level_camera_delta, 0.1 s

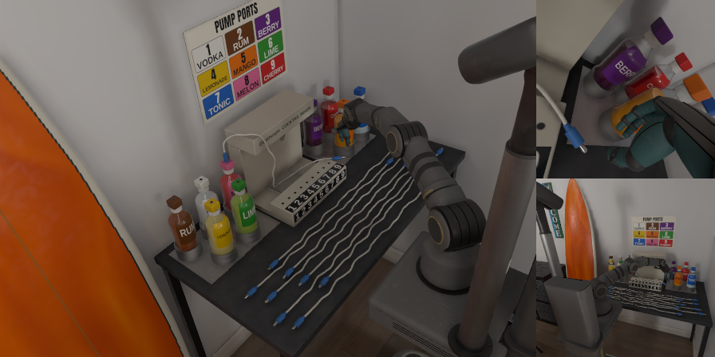R 177 954 1394, 8 100 2, -21 0 98, 24, tips 13 21 104, 20 58 106, 5 57 105. Base. Camera 1072, -7 62 78, 99 11 0

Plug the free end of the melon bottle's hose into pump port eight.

R495504498500502501501t500500500i500500500m500501500 B500500500
